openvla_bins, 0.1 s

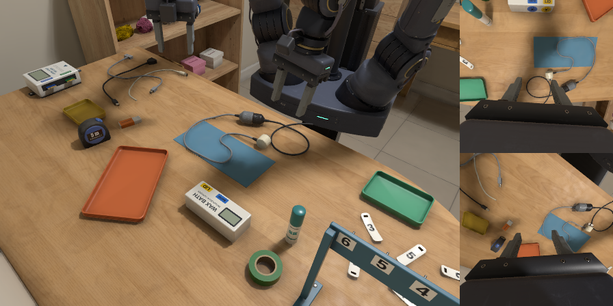R -135 -264 787, -2 74 67, 99 10 -7, 63. L 128 -110 687, -17 76 63, -68 -55 49, 60. Camera 558, 2 -74 -67

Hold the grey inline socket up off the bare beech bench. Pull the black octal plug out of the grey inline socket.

136 131 130 128 118 119 147 129 126 135 125 132 137 139
